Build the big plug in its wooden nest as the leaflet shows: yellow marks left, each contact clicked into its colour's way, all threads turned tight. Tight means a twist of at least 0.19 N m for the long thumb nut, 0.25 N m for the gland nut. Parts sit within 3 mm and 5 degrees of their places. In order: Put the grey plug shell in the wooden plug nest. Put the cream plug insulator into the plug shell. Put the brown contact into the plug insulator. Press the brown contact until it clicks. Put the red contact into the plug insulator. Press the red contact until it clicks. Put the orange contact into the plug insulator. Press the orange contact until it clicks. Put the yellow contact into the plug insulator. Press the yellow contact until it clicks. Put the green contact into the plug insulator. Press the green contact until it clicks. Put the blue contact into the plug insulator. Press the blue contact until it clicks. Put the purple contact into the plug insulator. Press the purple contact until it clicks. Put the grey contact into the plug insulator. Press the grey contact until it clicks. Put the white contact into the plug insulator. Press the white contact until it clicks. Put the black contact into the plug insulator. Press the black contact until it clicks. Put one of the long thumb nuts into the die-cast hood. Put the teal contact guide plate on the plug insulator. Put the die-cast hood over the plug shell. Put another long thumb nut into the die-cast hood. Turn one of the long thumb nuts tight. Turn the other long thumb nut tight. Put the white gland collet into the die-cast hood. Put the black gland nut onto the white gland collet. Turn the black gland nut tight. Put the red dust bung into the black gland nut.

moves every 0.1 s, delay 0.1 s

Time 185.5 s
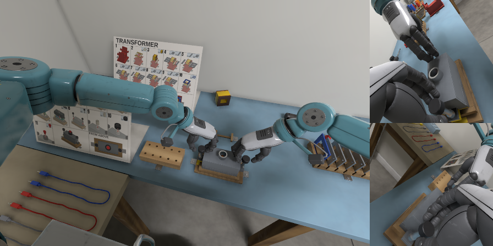C548 R550617316500600500400500503028t516526624i524568625m507569626e612560261 L515617325500600500403500478028t515475624i524432625m506432625e422549315 E515548

R500500500500457499500 L501499501500458500500
R500500501500452499500e464494532 L501499501501454500500
R500500501500450500500e461489532 L501500501501452499500
R500500500500450500500 L501500501501452499500
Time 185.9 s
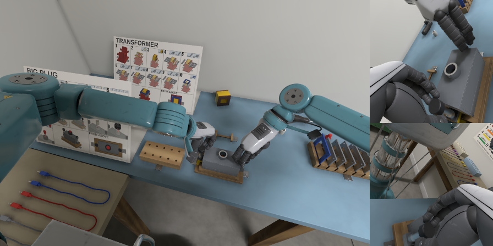C548 R550617316499600500420499441028t516526624i524568625m507569626e598558274 L515616325500600500434500425028t515475624i524432625m506432625e428558315 E515548

R500500500500450499500e460489523 L501500500500452500500
R500501500501456499500 L501500499500458501500
R500500501501475499500 L500500499500475501500
R500501500500492499500
